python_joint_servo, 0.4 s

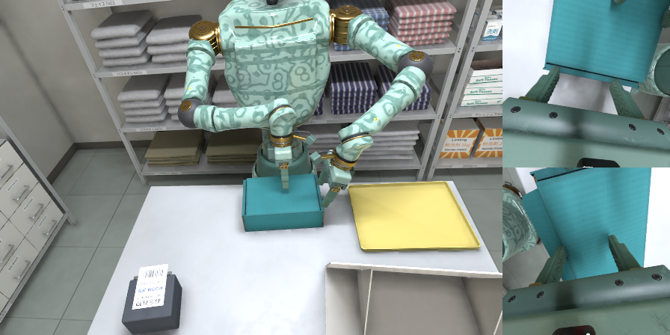R joints 73 10 -78 92 94 -116 24, 484 6 102, 21 1 -98, 98 1 21, 68. L joints 90 33 -101 83 120 -68 -26, 537 116 85, 1 -37 -93, -100 -2 0, 81. Torso joints 337. Base. Camera 1234 9 827, -74 -10 -66, -3 99 -11
right.servo_j([1.281, 0.181, -1.358, 1.604, 1.636, -2.027, 0.426])
right.gripper.move(0.068)
left.servo_j([1.568, 0.581, -1.761, 1.441, 2.102, -1.192, -0.458])
left.gripper.move(0.081)
torso.move(0.337)
base.move(0.000, 0.000, 0.000)

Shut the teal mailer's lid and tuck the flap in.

right.servo_j([1.222, 0.232, -1.458, 1.859, 1.407, -2.058, 0.635])
right.gripper.move(0.109)
left.servo_j([1.551, 0.567, -1.773, 1.425, 2.087, -1.187, -0.462])
left.gripper.move(0.080)
